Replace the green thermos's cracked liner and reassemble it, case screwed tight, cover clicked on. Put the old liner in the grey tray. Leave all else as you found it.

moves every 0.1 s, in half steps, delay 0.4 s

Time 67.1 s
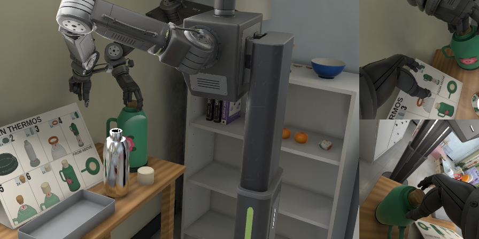C521 R462645671500600501562501421068t513499604i520579605m505580605r492534553l482532548e498563716 L425630633500600500537500407058t513496605i520426606m505426605r492466556l483467550e442543550

R501496498499610502500e553478525
R501496498499598502500e539476518
R503496497499588502500e527486510
R504496493498584500500e535522518
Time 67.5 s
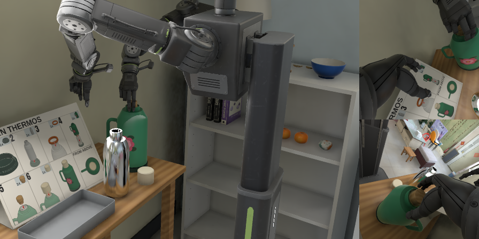C521 R462645672501600501501501400068t513499604i520579605m505579605r492534555l482532549e514566728 L426630633500600500537500407058t513496605i520426606m505426605r492466556l483467550e441543550

R504498493498590500500
R501496496499598502500
R498496500501608504500
R496494501501614506500
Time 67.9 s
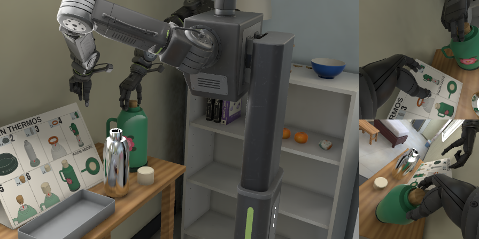C521 R462645672501600502439502420068t513499604i520579605m505579605r492534555l482532550e521562732 L426630633500600500537500407058t513496605i520426606m505426605r492466556l483467550e442543550

R496496501501622504500e460558479
R498496499501622504500e435542468
R499496494500614502500e400490451
R500498492502608501500e361404422 Le499502502
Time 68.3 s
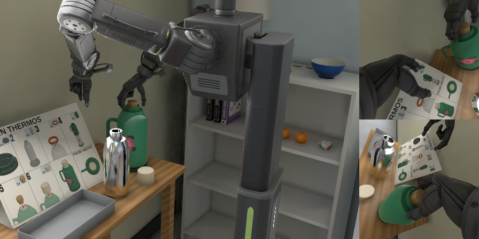C521 R463645671503600500406503465068t513499604i520579605m505579605r492534555l482532550e527572735 L426630633500600500537500407058t513496605i520426606m505426605r492466556l483467550e442543551

R501498498504610499500e339340382
R502496508508620500500e348330349
R501494512508628500500e382366345
R500492510508632498500t500503500i500498500m500498500e414414360
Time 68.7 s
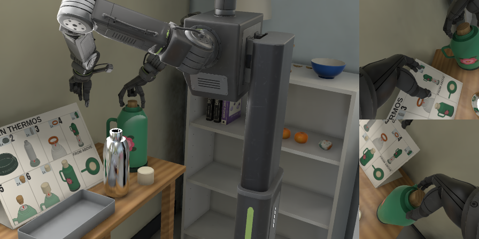C521 R462644670501600498405502532068t513499604i520579605m505579605r492534555l482532550e519579731 L426630633500600500537500407058t513496605i520426606m505426605r492466556l483467550e442543551

R501496506506630499500t500506500i500495500m500495500e441448388
R505500503505626497500t500506500i500495500m500495500e454468402
R506506501503608495500t500506500i500495500m500495500e461442369
R504508499501586498500t500506500i500495500m500495500e471434357
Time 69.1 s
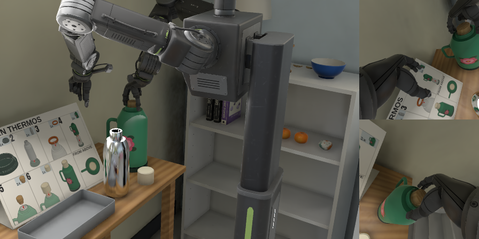C521 R462645670500600498447502585068t513499604i520579605m505579605r492534555l482532550e494555710 L425630633500600500537500407058t513496605i520426606m505426605r492466556l483467550e442543550

R498502499502554501500t500505500i500495500m500495500e484446387
R498498499502528501500t500505500i500495500m500495500
Rt500499500i500499500m500498500
Rt501513499i499493500m500494499l500501500
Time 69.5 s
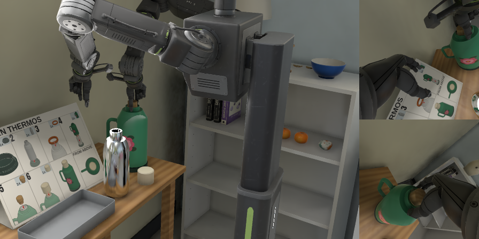C521 R462646671501600499513501599054t513506604i520573605m505573605r492534555l482532550e486547691 L425630633500600500537500407058t513496605i520426606m505426605r492466556l483467550e442543550

Rt502529494i499486498m500487497r500500498l500501498
Rt504540487i498479496m500480494
Rr500500497l501500498
Rt505540486i498478496m500479494l501500498
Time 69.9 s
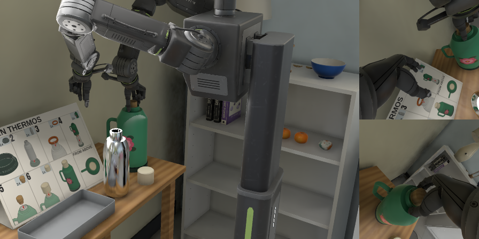C521 R462646671500600500530500595049t512508604i520571605m505570605r492534555l482532550e484540677 L425630633500600500537500407058t513496605i520426606m505426605r492466556l483467550e442543550

Rr500500498
R502498501500482500500r500500498l500500498e502504518
R502498501500456500500e505512540
R502498501500424500500r500500498l500500498e512520571
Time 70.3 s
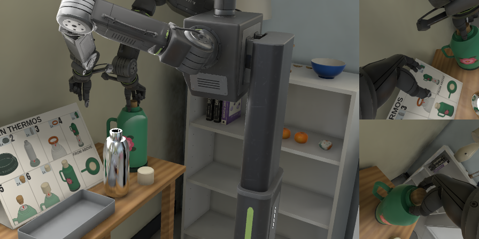C521 R462646671500600500530500595045t512512604i520569605m505569605r492534552l483533547e484540677 L425630633500600500537500407058t513496605i520426606m505426605r492466556l483467550e442543550

R502498501498398500500e520522588
R502498501498380500500e528534604
R502498500499374502500t505540486r499501498l500501499e541534614
R502498500499372502500e549522604
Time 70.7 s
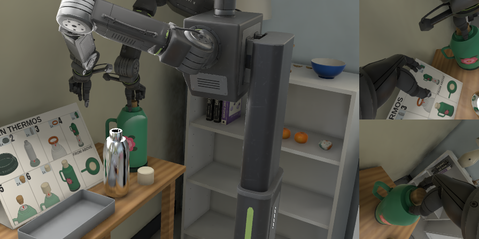C521 R462646671501600500516500599045t512512604i520569605m505569605r492534550l482533545e484541679 L425630633500600500537500407058t513496605i520426606m505426605r492466556l483467550e442543550

R502498500499370502500e565524610
R503500497498368500500e587538627
R503500497498368500500e610556638
R504500501499370502500e622562628
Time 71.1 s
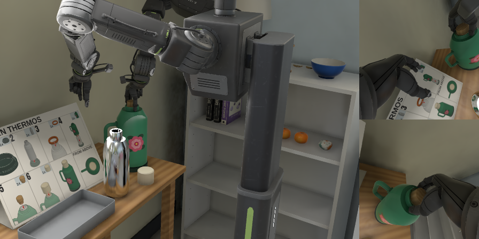C521 R462646671501600500450501587045t513511605i520569605m505569605r492534548l482534544e488545695 L426630633500600500537500407058t513496605i520426606m505426605r492466556l483467550e441543550

R505500503499372502500e621554605
R505500503499376502500e599538571
R502500500499384502500e557506534
R500498498497406503500e525482511
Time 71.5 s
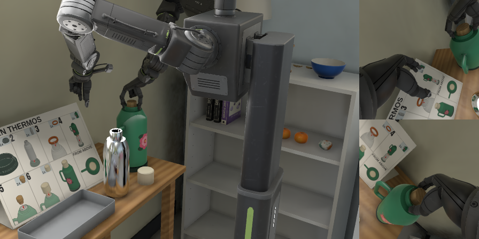C521 R462645671502600500404502528045t513511605i520569605m505568605r491535548l482534543e501551715 L426630633500600500537500407058t513496605i520426606m505426605r492466556l483467550e442543550

R499498496496432501500
R500500498496452501500e479462478
R501500498498460500500e476466477
R502500500500464500500e482480484
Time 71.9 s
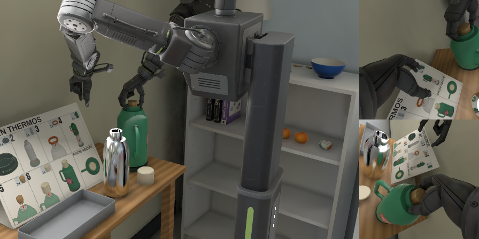C521 R462645672501600501409501458045t513511605i520569605m505568605r491535548l482534543e517557729 L426630634500600500537500407058t513496605i520426606m505426605r492466556l483467550e442543550

R501500498500464500500e488494491
R500500498500464500500
R501500496498462500500
R503498495498460500500
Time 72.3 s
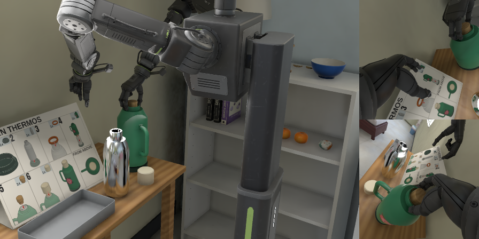C521 R462645671500600500426500433045t513511605i520569605m505568605r491535548l482534543e516551727 L426630633500600500537500407058t513496605i520426606m505426605r492466556l483467550e442543551

R503498497498458500500
R501500498498452500500
R501500498498432500500
R503498495498410500500e475556491
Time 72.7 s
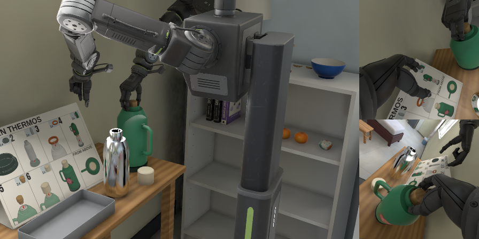C521 R462645671500600501442501419045t514511605i520569605m505568605r491535548l482534543e517553728 L426630633500600500537500407058t513496605i520426606m505426605r492466556l483467550e442543550

R503498495498392500500
R503498495498380500500
R503498497498372500500e416520448
R503498497500370500500e409506435
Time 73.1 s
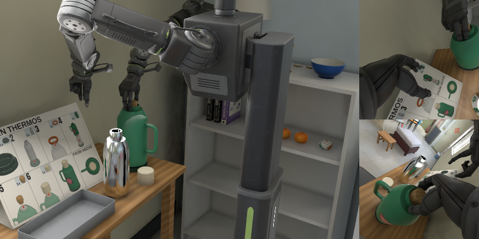C521 R462645672500600501471501404045t514511605i520569605m505568605r491535548l482534543e520565732 L426630633500600500537500407058t513496605i520426606m505426605r492466556l483467550e442543550

R503498495500368500500e401478418
R503498495500370498500e400452406
R501498498501370498500t502540485r500501499l500501499e403432391
R502498500502378500500e416422386
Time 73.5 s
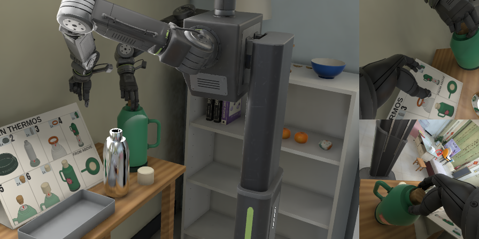C521 R462645671500600500530500405045t514511605i520569605m505568605r491535548l482534543e511572727 L425630633500600500537500407058t513496605i520426606m505426605r492466556l483467550e442543550

R502498501502398500500e435434398
R503498503502424500500e457452422
R503498503502454500500
hold
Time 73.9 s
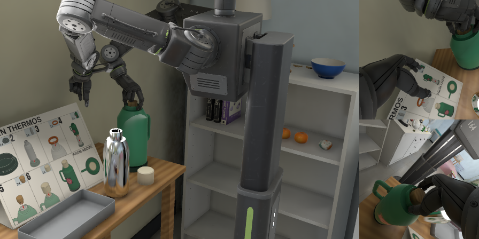C521 R462645671500600499592500460045t514511605i520569605m505568605r491535547l482535543e495565713 L425630633500600500537500407058t513496605i520426606m505426605r492466556l483467550e442543550

hold
hold
R502498501502500500500
Rt502537489i499481496m499482495r500501500
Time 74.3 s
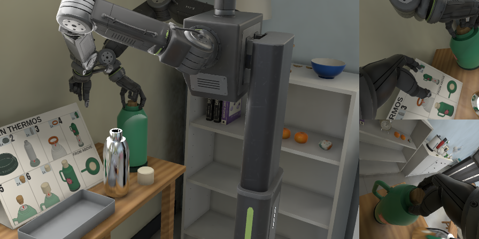C521 R462645671500600499600500500045t513511604i520569605m505568605r491535547l482535542e487556699 L425630633500600500537500407058t513496605i520426606m505426605r492466556l483467550e442543550

Rt501518497i499491499m500492498
R502498500500498500500t501500500i499500500m501500500r500499500
Rt501499500i499501500m500501500r500499500
R502494500t500499500i500502500m500501500
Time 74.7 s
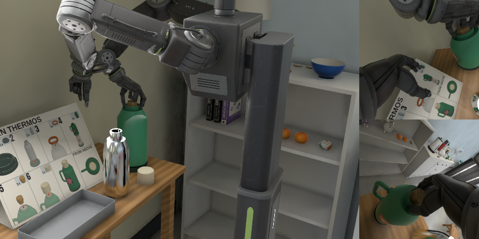C521 R462645671500600500600500502045t512511604i520569605m505568605r491535547l482535542e487555698 L425630633500600500537500407058t513496605i520426606m505426605r492466556l483467550e442543550

R504492499500502500500t500499500i500502500m500502500
R504490499500508500500t500497499i500504500m500504500
R502492501500524500500t500491500i500508500m500509500r500500501l500499503
R502494501500544500500t500490500i500510500m500510500r500499505
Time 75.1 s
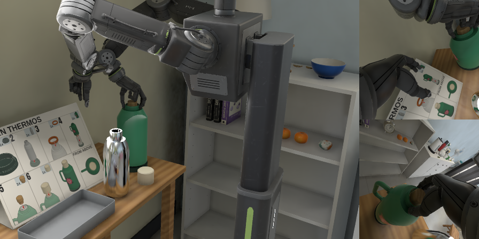C521 R462645671500600500600500503049t513508604i520571605m505570605r492535547l482535542e487555698 L425630633500600500537500407058t513496605i520426606m505426605r492466556l483467550e442543550

R502496501500572500500t500494500i500506500m500505500r500499504l500498505
R502498501500598500500i500501500l500499502e541528569
R502498501500618500500i500497500m500499500r500500504l500500501e563542592
R504498501500628500500t500503500i500499500r500500504l501500503e582560606
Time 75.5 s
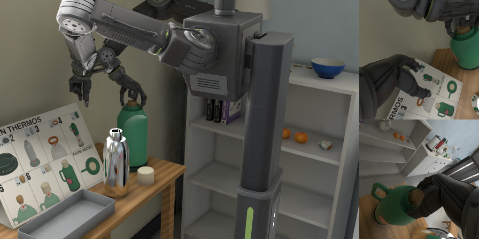C521 R462644671500600500600500498058t513505604i520576606m505575606r492535547l482535543e487555699 L425630633500600500537500407058t513496605i520426606m505426605r492466556l483467550e442543550

R505500503500630500500t500507501i500496500m500495500e596562605
R505500503500630500500i500496500
R503504503498616500500t500505500i500496500m500495500
R502508500498594500500i500496500m500495500e569518548
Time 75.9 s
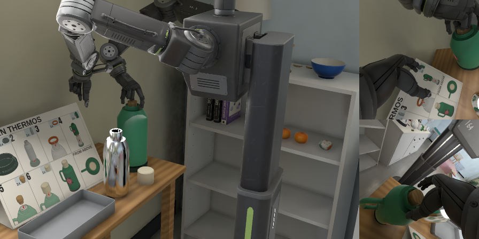C521 R462643671500600500581500442068t513499604i520579606m505580606r492534553l481533547e493558709 L425630633500600500537500407058t513496605i520426606m505426605r492466556l483467550e442543550

R501506498498562500500t500502500i500496500m500495500e546518530
R501504498498534500500t500504500i500496500m500495500
Ri500496500m500495500
Rt500499500i500496500m500495500
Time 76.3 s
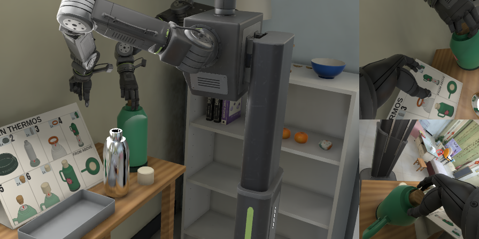C521 R462644672501600501523501403056t513506605i520575606m505574606r492534555l482533550e508565725 L426630633500600500537500407058t513496605i520426606m505426605r492466556l483467550e441542550

Ri500495500m500500499
hold
Rt500502500i500499500m500498500
Rt501519498i499492499m500490499r500500499l500500499
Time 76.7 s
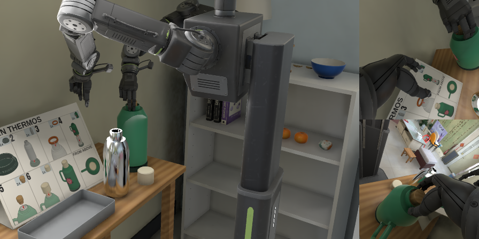C521 R462645671501600500502500400049t513508605i520570606m505569606r492534555l482533550e514567729 L426630633500600500537500407058t513496605i520426606m505426605r492466556l483467550e442543551

Rt502534493i499485497m499483496r500500497l500500498
R502500500t503541488i498480496m499480494
R502500500t503539488l501500498
Rt504541487i498478495m500479493r500500498l501500498
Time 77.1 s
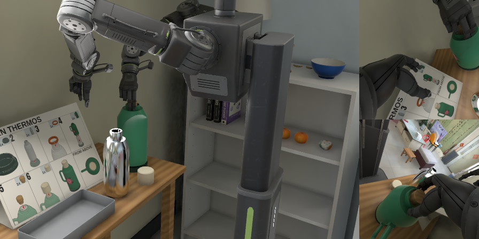C521 R462645671501600500502500400049t513507605i520568606m505568605r492534555l482533550e515567729 L426630633500600500537500407058t513496605i520426606m505426605r492466556l483467550e442543551

Rr500500498
Rr500500498l500500498
hold
R502500500500496502500r500500498l500500498
R502500500500484502500
R502500500500470500500
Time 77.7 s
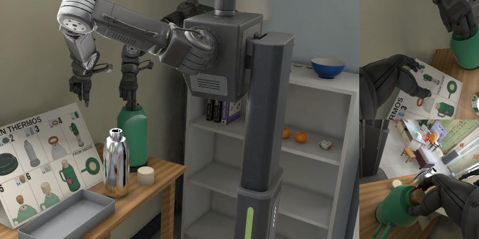C521 R462645671501600500502500400045t512510605i520567605m505567605r492534551l483533546e515567729 L426630633500600500537500407058t513496605i520426606m505426605r492466556l483467550e442543551

R502500500500462500500r500501499l500501499
R502496500500464500500
R502488500500476500500
R502480500
R504472499500496500500r499501499l500501499e498486499
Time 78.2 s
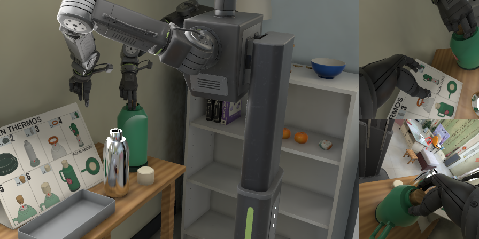C521 R462645671500600500510500401045t513509605i520567605m505567605r492534549l482533544e513568728 L426630633500600500537500407058t513496605i520426606m505426605r492466556l483467550e442543551

R504472499e500482500
R503478497
hold
R502494500
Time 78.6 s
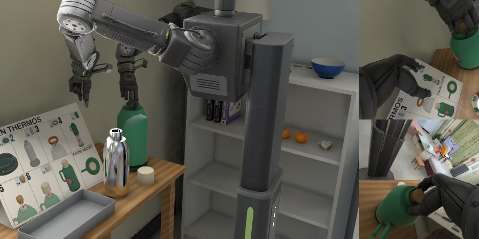C521 R462644672500600500526500403045t513509605i520567605m505567605r492535548l482534543e511569727 L425630633500600500537500407058t513496605i520426606m505426605r492466556l483467550e442543551

hold
hold
R502474500
R501450498
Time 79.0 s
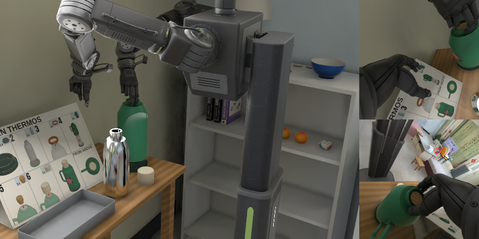C521 R462640671500600500526500404045t513509605i520567605m505567605r491535547l482535543e511567727 L426630633500600500537500407058t513496605i520426606m505426605r492466556l483467550e441542551

R501424498500504500500
R501408498500508500500e517454504
R504390499500512500500e524444505
R502376500500516500500e528440504
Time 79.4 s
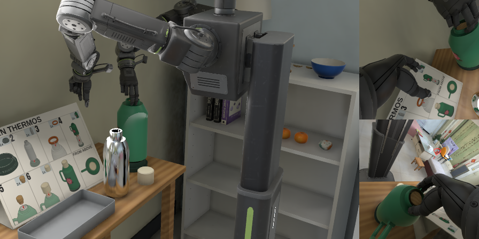C521 R462639672500600500526500404045t513509605i520567605m505567605r491535547l482535543e512566727 L425630633500600500537500407058t513496605i520426606m505426605r492466556l483467550e441542551

R502364500500524500500e534438504
R502360500500532500500e538440503
R503358497500546498500e548436503
R504360499500560498500e556436501 L507500503
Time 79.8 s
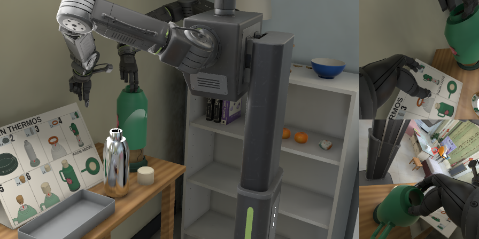C521 R462628671500600500524500403045t513509605i520567605m505567605r491535547l482535543e515559728 L425630633500600500537500407058t513496605i520426606m505426605r492466556l483467550e442543550

R507370503500570498500e566436501 L520500516e490524502
R512384509500576500500 L539500536e483544506
R531416528500580500500 L560502556e478556528
R550450548500582500500 L575502575
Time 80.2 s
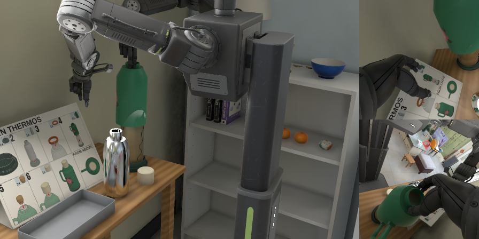C521 R462602672500600500505500400045t513509605i520567605m505566605r491535547l482535543e522548729 L425630633500600500537500407058t513496605i520426606m505426605r492466556l483467550e442542551

R569480568500582500500 L586500587
R580498580500580500500e632554529 L591500592
R583506581500576500500e623582527 L593502591
R577510576500572500500e607596520 L593502591
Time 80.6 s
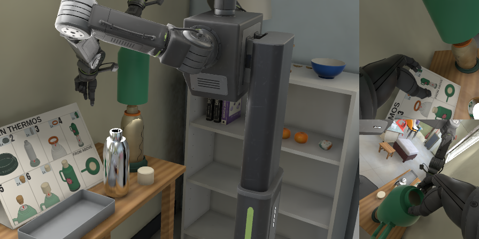C521 R463582673500600500463500407045t513509605i520567605m505567605r491535547l482535543e536538730 L431630638500600499537499407058t513496605i520426606m505426605r492466556l483467550e439548552

R564508563500562498500e587584511 L588502588
R550506548501550498500e563566504 L585504583
R532502530501532498500e537536500 L568510564
L549518544
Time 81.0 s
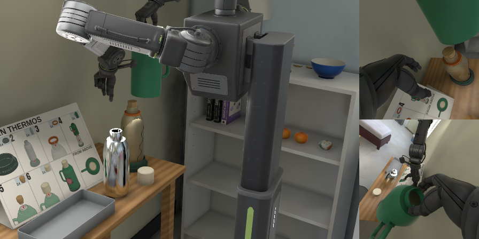C521 R475581686500600500424500434045t513509605i520567605m505566605r491535547l482535543e558545735 L445630654500600499537499407058t513496605i520426606m505426605r492466556l483467550e437553566

L528514522
L512510507
hold
hold
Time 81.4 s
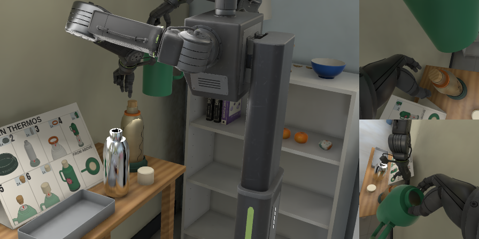C521 R485582696499600499408499461045t513509605i520567605m505566605r491535547l482535543e571558736 L459631668500600499537499407058t513496605i520426606m505426605r492466556l483467550e439555584

hold
hold
hold
hold
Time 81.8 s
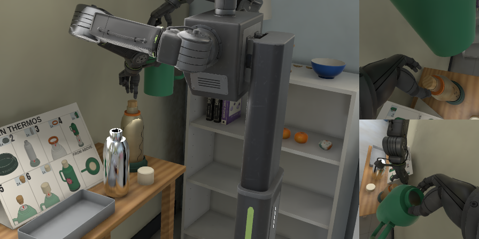C521 R485582696500600500407500463045t513509605i520567605m505566605r491535547l482535543e571558736 L462633672500600500537500407058t513496605i520426606m505426605r492466556l483467550e439558588

R501496494 L499498494
hold
hold
hold
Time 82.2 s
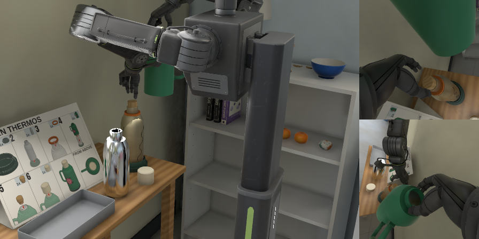C521 R485582697500600500407500463045t513509605i520567605m505566605r491535547l482535543e571558736 L462633672500600500537500407058t513496605i520426606m505426605r492466556l483467550e439558588

hold
L503518497
L505538495i500502499m500503500
L505552495t500498499i500504499m500505500
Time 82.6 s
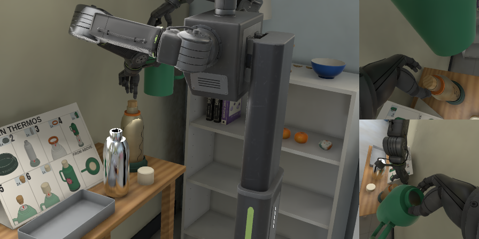C521 R485582696500600500407500463045t513509605i520567605m505566605r491535547l482535543e571558736 L462633671500600500537500407058t513496605i520426606m505426605r492466556l483467550e439558588

L503554495i500505500m500505500
L503554497t500497499i500506500m500505500
Re500498500 L501550498t500495500i500506500m500505500e498558499
L501534498t500494500i500505500m500505500e497546495
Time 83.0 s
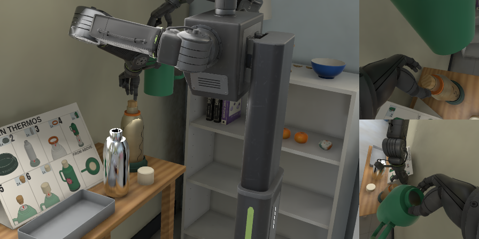C521 R485582696500600500407500463045t513509605i520567605m505566605r491535547l482535543e571558736 L462636671500600500537500407057t513496605i520427605m505426605r492466556l483467550e439560588

L501518496t500494500i500504500m500505500
Lt500495500i500504500m500505500
Lt500496500i500504500m500505500
Lt500495500i500502500m500502499
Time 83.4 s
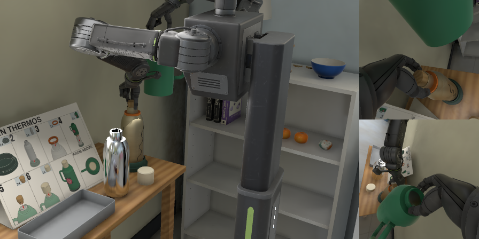C521 R485582696500600500407500463045t513509605i520567605m505566605r491535547l482535543e571558736 L463645671500600500537500407046t513492604i520434605m505433605r492466556l483467550e439568589

Lt501482497i499507499m500507498r500500498l500500498
Lt502470492i499513497m500513495
Lt502476494i499511497m500511496r500500497l500500498
L501486498t502479495i499510498m499511497l501500498
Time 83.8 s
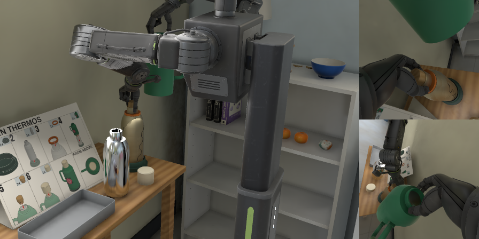C521 R485582696500600500407500463045t513509605i520567605m505566605r491535547l482535543e571558736 L462648671500600500537500407038t513488604i520437605m505437605r492466556l483467550e438572589

L501462498r500500498
L501436496r500500498l500500498
L501420494t501476494i499512498m500512496r500500498l500500498
L499406488t502473492i499514497m500514495r500500498e502430483
